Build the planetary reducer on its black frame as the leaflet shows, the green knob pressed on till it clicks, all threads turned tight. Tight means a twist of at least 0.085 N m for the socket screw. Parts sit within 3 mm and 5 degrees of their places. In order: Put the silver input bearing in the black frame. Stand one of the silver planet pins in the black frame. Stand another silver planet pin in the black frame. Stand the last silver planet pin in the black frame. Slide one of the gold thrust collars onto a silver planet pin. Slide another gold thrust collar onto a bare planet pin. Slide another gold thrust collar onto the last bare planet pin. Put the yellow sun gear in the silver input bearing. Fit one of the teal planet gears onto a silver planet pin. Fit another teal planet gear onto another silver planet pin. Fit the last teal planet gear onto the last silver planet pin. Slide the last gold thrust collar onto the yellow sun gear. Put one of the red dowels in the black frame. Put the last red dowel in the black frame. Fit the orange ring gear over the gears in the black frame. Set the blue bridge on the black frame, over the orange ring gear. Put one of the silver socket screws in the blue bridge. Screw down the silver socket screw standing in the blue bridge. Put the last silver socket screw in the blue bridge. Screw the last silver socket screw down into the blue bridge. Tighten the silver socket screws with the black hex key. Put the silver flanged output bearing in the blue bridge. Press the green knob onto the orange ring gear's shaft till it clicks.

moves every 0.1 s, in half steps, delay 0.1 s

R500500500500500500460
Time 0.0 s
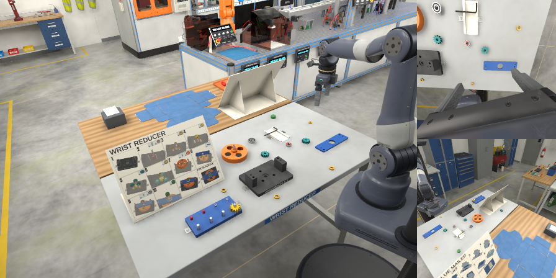C534 R616647531499600500564500577110e638565452

R493510499500500500460
R480526502500500500460
R462546502500500500460
R446566505502500499460
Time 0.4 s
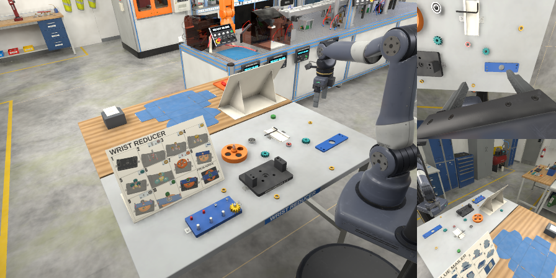C534 R611652531499600500564500577081e636566455

R439576506502500499461
R439578506
R438576507
R438576507
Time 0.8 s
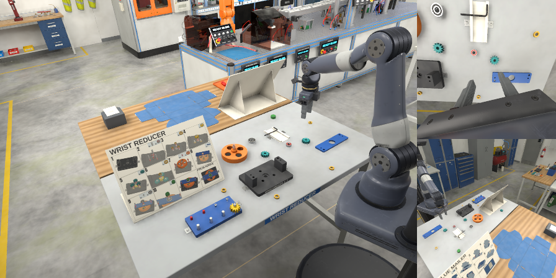C534 R597670532500600500564500577045e628570465

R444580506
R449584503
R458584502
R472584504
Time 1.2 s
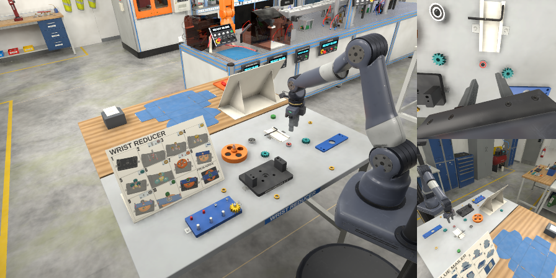C534 R586688533500600500564500577042e619577475

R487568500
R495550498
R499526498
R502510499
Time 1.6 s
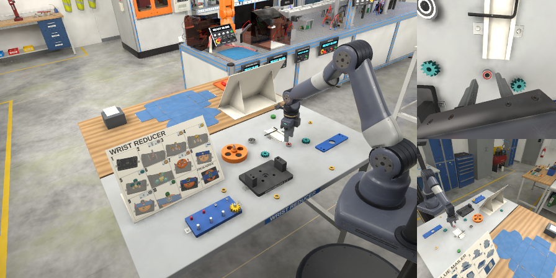C534 R584700533500600500564500577042e615582481

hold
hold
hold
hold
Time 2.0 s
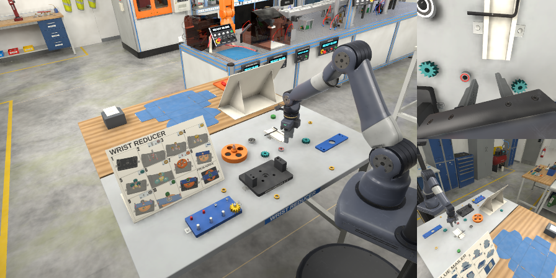C534 R584700533500600501564500577042e615582481

hold
R502498499
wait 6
R489498488498498501500
R473498476
R461500467
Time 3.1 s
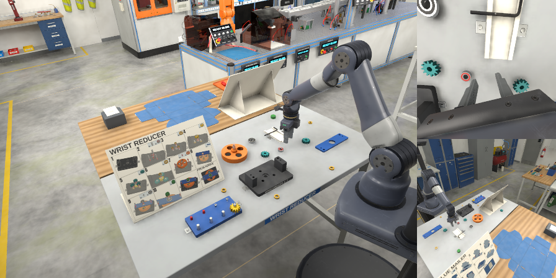C534 R581700531500600500563500577042e613582480

R455500463500500500496
R462500468
R474500478
R487498489
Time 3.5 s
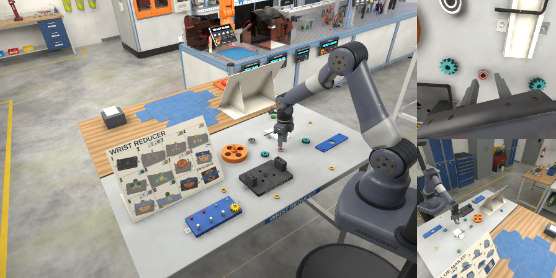C534 R573700524500600500563500577038e609582477

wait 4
R502500499
hold
hold
hold
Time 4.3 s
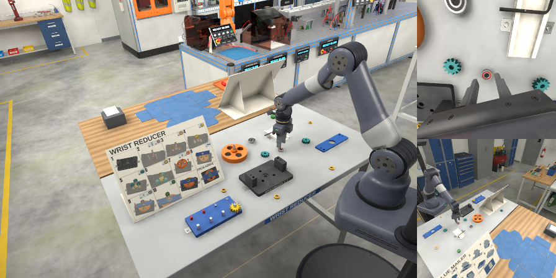C534 R572700524500600500563500577038e609582477

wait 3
R502514499
R502530499
R502534499
R502526499
R502516499
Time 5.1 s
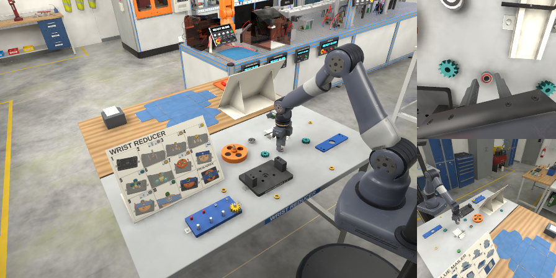C534 R572706524500600499563500577038e607585480

hold
hold
R502498499500500500462
hold
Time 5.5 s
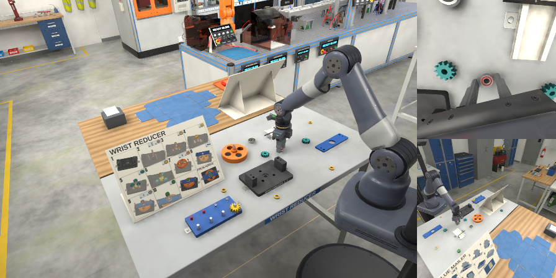C534 R572708524500600500563500577038e607585480

hold
hold
hold
hold
R495478498
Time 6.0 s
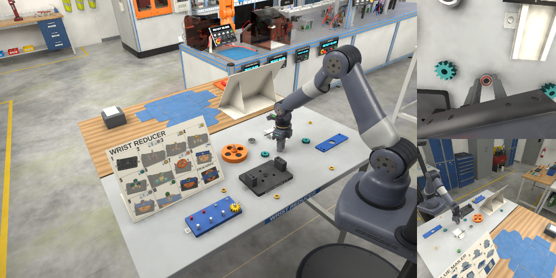C534 R572708524500600500563500577026e607585480

R480458497500502500500
R447464490
R417480482500504500500
R408488461500506500500
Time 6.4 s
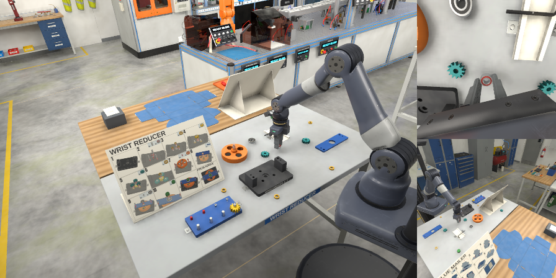C534 R561701522500600500565500576026e603585476

R419488439
R441490418501504502500
R460490406501506502500
R476490397
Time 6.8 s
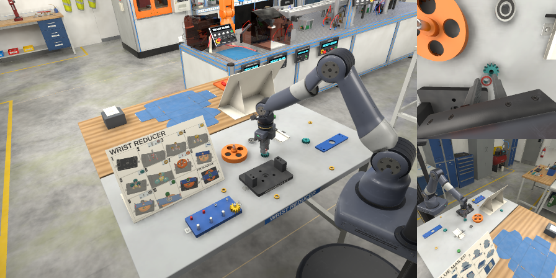C534 R548699507500600500567500574026e597583467

R486490396498504501500
R492490397
R492492406500504500500
R495494432
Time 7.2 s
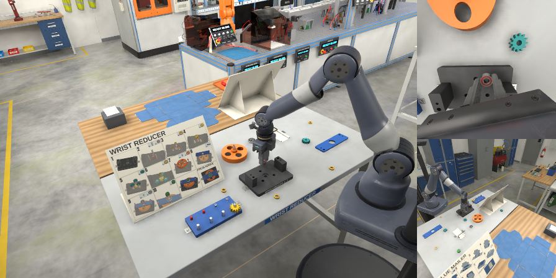C534 R545697483500600500570500572026e598578456

R497496454
R500498479
R502498495
hold
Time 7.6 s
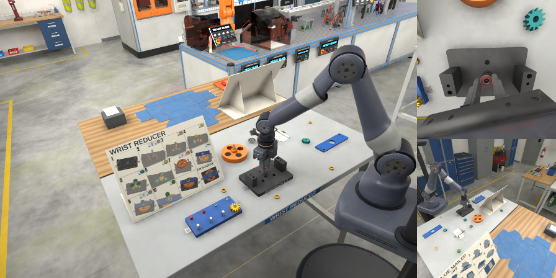C534 R544697476500600500570500571026e598577453

hold
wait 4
R505514497
R511530494
R509530495
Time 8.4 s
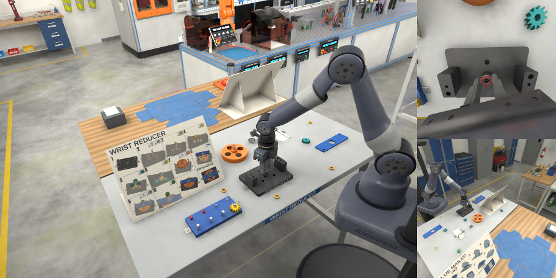C534 R545700476500600500570500571026e597578453

R504522498
R502518499
R503514501
R502508499498502501500
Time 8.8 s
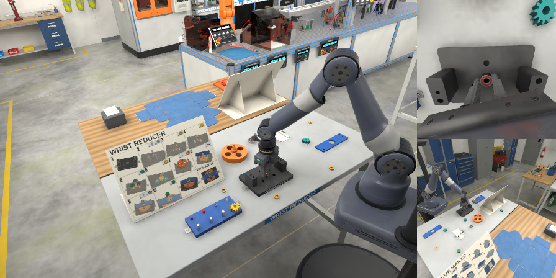C534 R545704476500600500570500571026e594580454

R502506499
hold
hold
R502500499500500500510
R502500499500500500509
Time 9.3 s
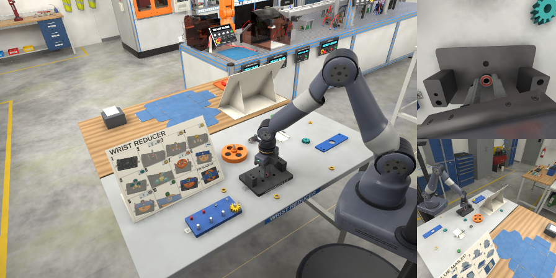C534 R545705476500600500571500571030e594580454

hold
hold
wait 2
R500478500
R499452498
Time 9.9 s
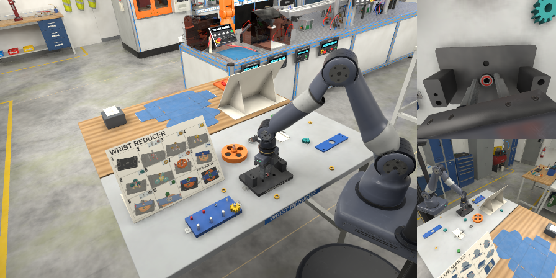C534 R545705476500600500571500571035e595580454

R490428494
R475420488500502500500
R452444474500504500500
R428476460500506500491
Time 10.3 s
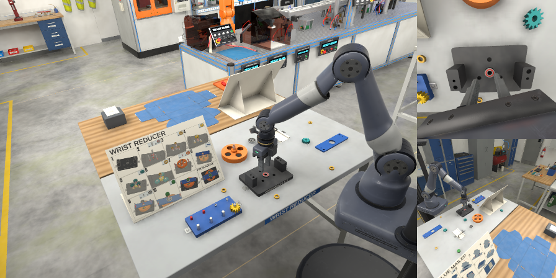C534 R539689472500600500572500570035e600576449

R420498446500506500500
R425506438500506500500
R429510429500508500500
R435510426498508501500
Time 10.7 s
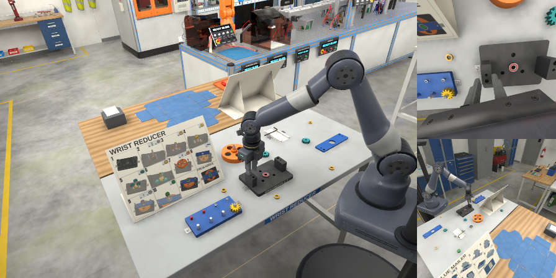C534 R524689461500600500575500566026e589582444

R437508423498506501500
R440508423499506503500
R440510423501506502500
R440508423500506500500
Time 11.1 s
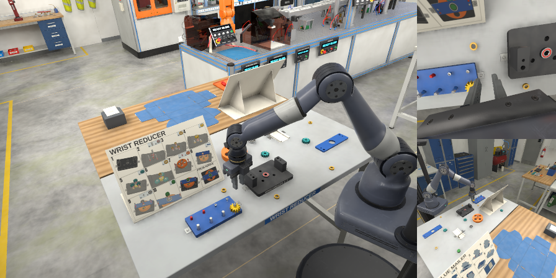C534 R510692444500600500578500562026e580588437

R442508427498506501500
R449506437499506503500
R461504450
R476502468498502501500
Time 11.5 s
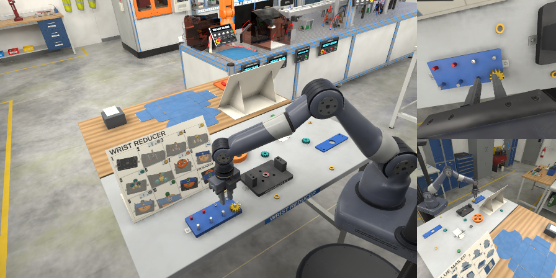C534 R498694428500600500581500559026e572596430

R490500485498502501500
hold
hold
hold
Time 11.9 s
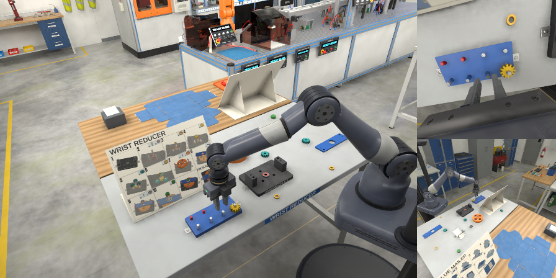C534 R495694425500600499581500558026e571598429

hold
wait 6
R508512498
R511526494
R507532496
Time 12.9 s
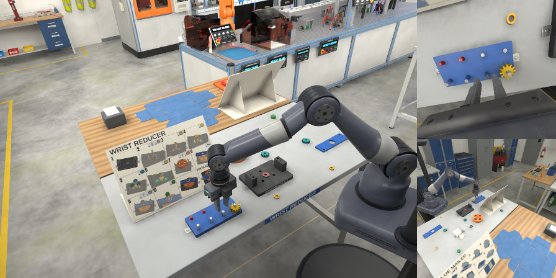C534 R496697425500600499581500558026e571598429

R504532498
R504528500
R503522501
R503512501
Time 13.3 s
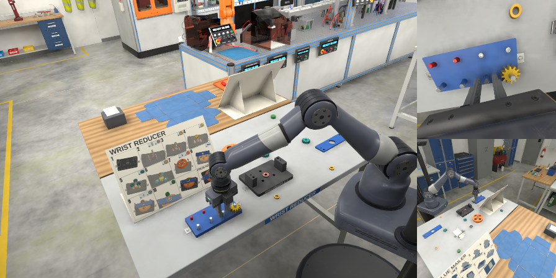C534 R497704424500600499581500558026e569601429

hold
hold
R503496501500500500474
hold
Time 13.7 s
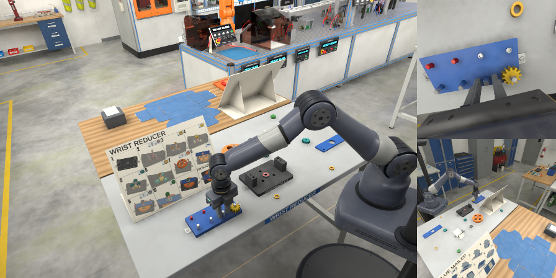C534 R497704424500600499581500558023e569601429

hold
hold
hold
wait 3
R502476499
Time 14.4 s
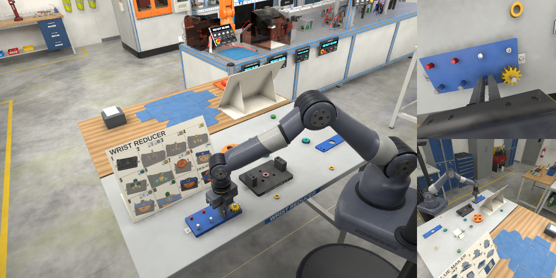C534 R497704424500600499581500558011e569601429

R504452503
R516438521
R533436539
R563454541
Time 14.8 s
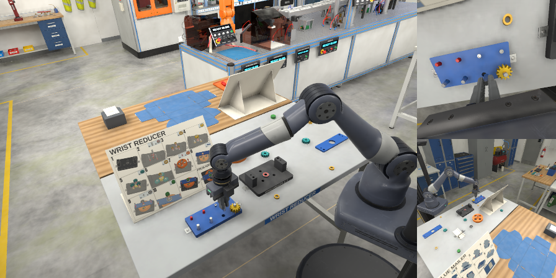C534 R500692429500600499581501558011e575594431

R588470536
R604478527502500499500
R606478519
R608478514
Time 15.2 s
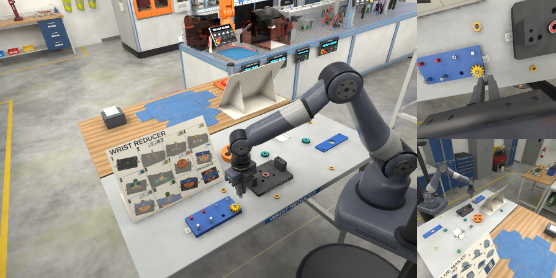C534 R520687435500600500581500558011e590580434

R604480511
R599482510
R592484509
R571486509
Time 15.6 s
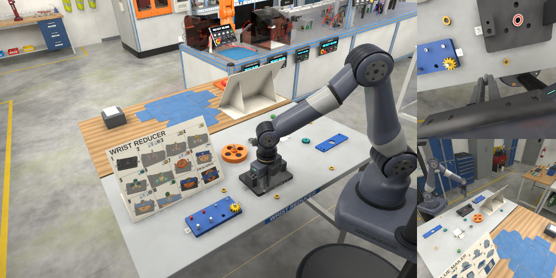C534 R542683437500600500581500558011e607570434

R547490506
R523496504
R507498501
hold
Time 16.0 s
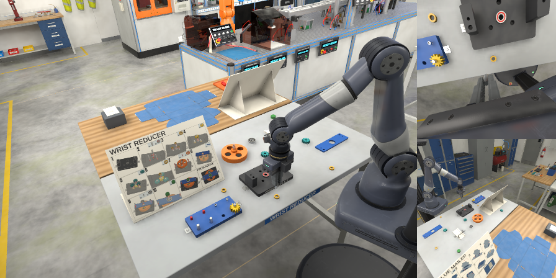C534 R548682438500600500581500558011e612568434

hold
B500500499
B501503491
B504509476
B506516460
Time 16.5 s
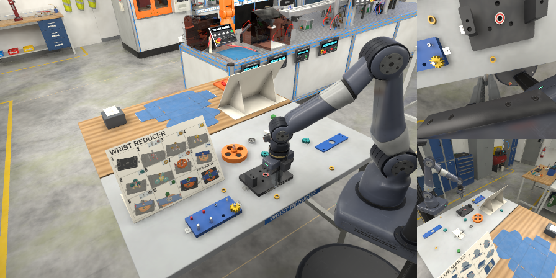C534 R546682442500600500584500554011e611568435

B508520446
B510523438
B511524434
B511523436
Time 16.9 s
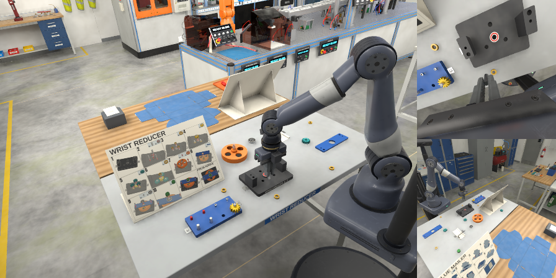C534 R542682455500600500592500539011e604568438

B509521442
B507517453
B505511470
B502505486
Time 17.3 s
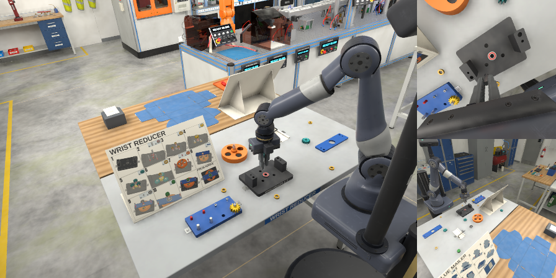C534 R541682468500600500597500526011e600568442

hold
hold
hold
hold
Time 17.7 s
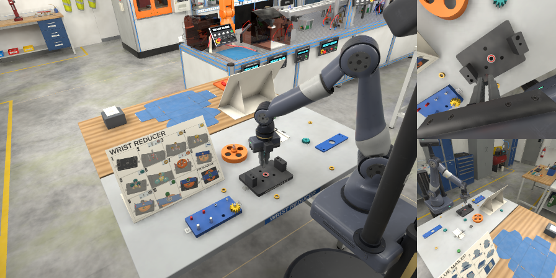C534 R541682468500600500597500525011e600568442

R502512499
R502526499
R502538499
R502544499
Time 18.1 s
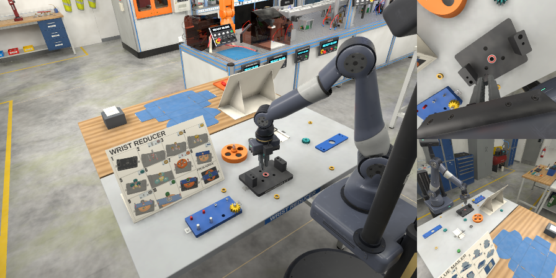C534 R541687468500600500597500525011e596570443

R502536499
R502524499
R503512501
hold
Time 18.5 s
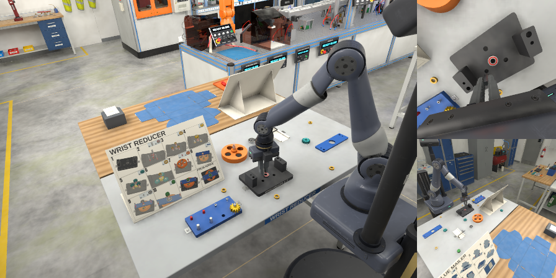C534 R541693468500600500597500525011e592572445

hold
hold
R502498499
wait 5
R503518501
R503534501
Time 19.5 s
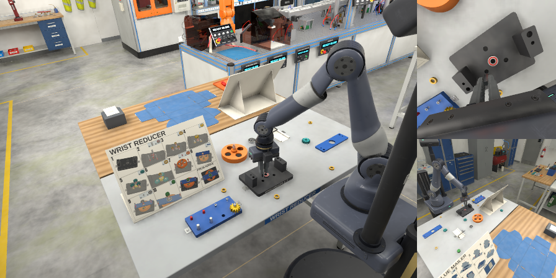C534 R541694468500600500597500525011e591572445

R501534502
R502524499
R502520499
R502520499
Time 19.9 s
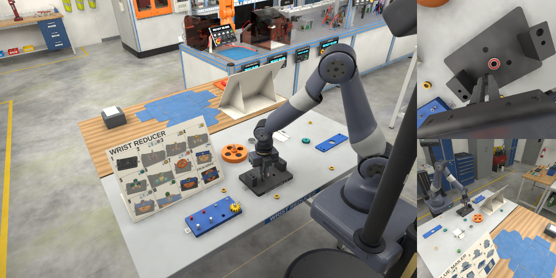C534 R541701468500600500597500525011e587575447

R502514499
hold
hold
R502502499498500501510
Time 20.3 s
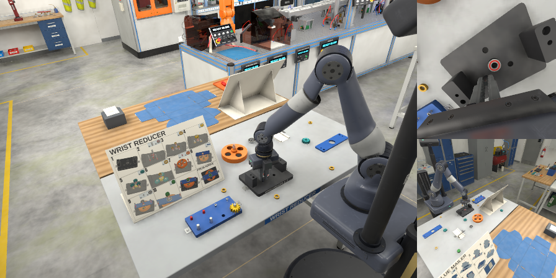C534 R541703468500600500597500525011e586575448

R502502499498500501508
hold
hold
hold
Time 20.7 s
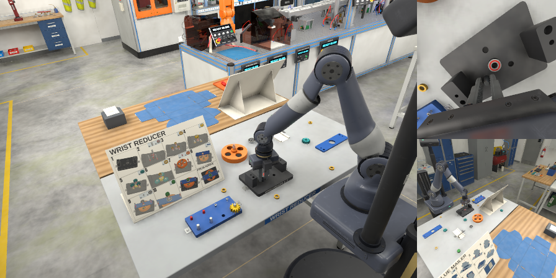C534 R541703468500600500597500525019e586576448

hold
R501476502
R498450501
R485428501
R465422499
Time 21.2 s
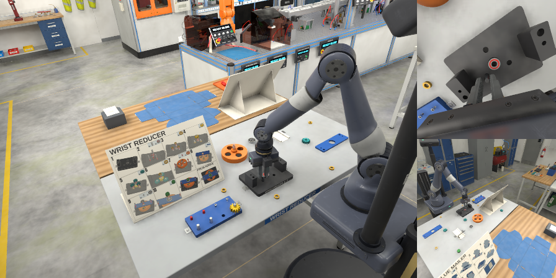C534 R540696468500600500597500525019e591572445

R440454483
R419492465500500500507
R414510447
R420510432
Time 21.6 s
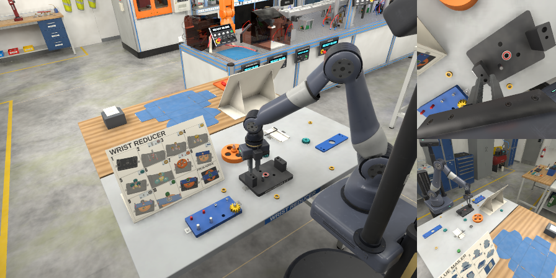C534 R523689461500600500597500526026e585575442

R425508425
R429508425
R429510425
R428510423
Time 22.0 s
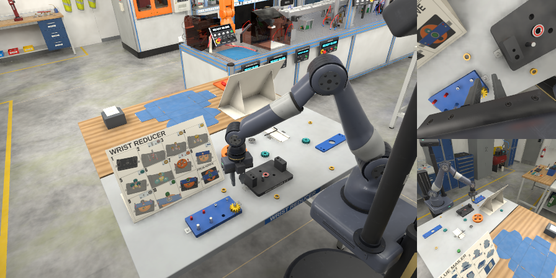C534 R509691446500600500597500526026e574581436

R431508424
R431508424
R434508429501500502500
R438508433
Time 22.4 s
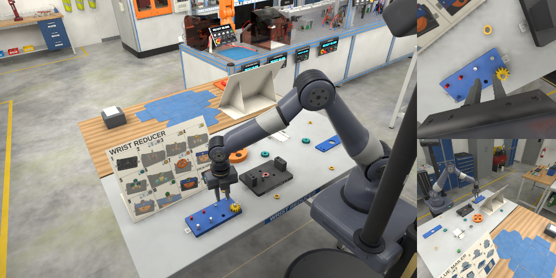C534 R491693427500600500597500526026e563590428

R454504450
R471502468
R487500484
hold
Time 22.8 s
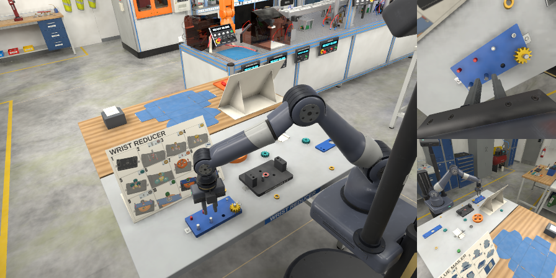C534 R484694419500600500597500526026e558595424

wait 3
R501498502
hold
R501500502
hold
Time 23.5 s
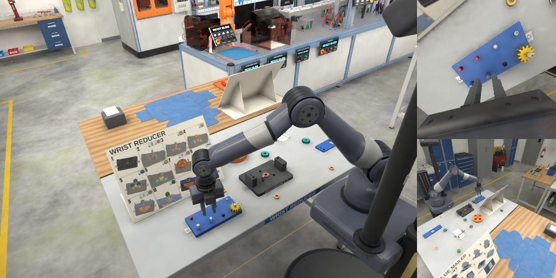C534 R484694419500600500597500526026e558595424

hold
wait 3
B500500501
hold
hold
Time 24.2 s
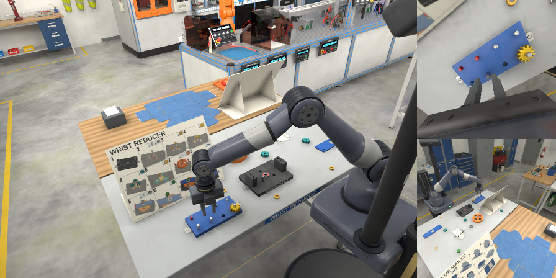C534 R484694419500600500597500526026e558595424

hold
hold
hold
hold
hold
hold
R502498499
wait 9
R507512496
R510528492
R508532493
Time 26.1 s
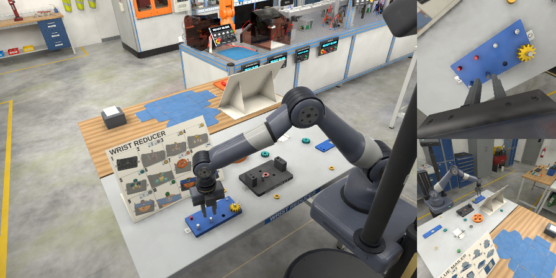C534 R485698418500600500597500526026e558596424

R504532498
R503528501
R503522501
R503512501
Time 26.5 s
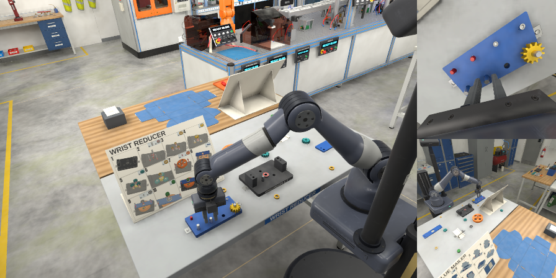C534 R485704418500600500597500526026e556598423

hold
hold
R502498499500500500474
hold
